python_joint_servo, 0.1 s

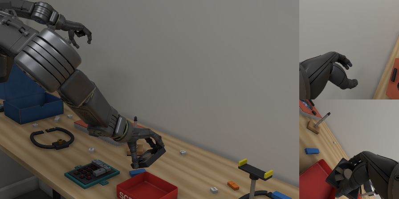R joints 68 95 -116 124 -26 -32 93, 392 -404 141, 32 -20 -93, 93 22 28, 77, tips 13 -9 104, 17 82 106, 3 80 105, -10 79 102, -23 78 91. L joints 110 71 -112 131 37 -49 62, 521 218 362, 40 0 -91, -87 32 -38, 37, tips 12 -15 104, 20 -64 105, 5 -64 106, -8 -34 56, -18 -33 50. Torso joints 829. Base. Camera -202 -1167 629, 59 75 -31, 79 -61 3
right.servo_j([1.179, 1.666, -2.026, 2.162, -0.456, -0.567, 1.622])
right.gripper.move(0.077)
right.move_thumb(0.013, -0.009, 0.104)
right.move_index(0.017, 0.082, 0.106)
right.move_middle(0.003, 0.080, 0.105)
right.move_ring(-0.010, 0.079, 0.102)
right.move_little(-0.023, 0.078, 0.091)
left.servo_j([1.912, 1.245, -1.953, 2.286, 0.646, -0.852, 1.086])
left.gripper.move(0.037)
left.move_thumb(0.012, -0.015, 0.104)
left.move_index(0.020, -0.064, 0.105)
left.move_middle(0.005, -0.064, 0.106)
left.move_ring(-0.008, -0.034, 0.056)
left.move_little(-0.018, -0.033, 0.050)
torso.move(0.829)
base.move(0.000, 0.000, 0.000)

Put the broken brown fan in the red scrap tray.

right.servo_j([1.179, 1.659, -2.013, 2.127, -0.396, -0.497, 1.620])
right.gripper.move(0.062)
right.move_thumb(0.010, 0.008, 0.107)
right.move_index(0.018, 0.078, 0.107)
right.move_middle(0.004, 0.073, 0.105)
right.move_ring(-0.010, 0.076, 0.102)
right.move_little(-0.022, 0.076, 0.091)
left.gripper.move(0.038)
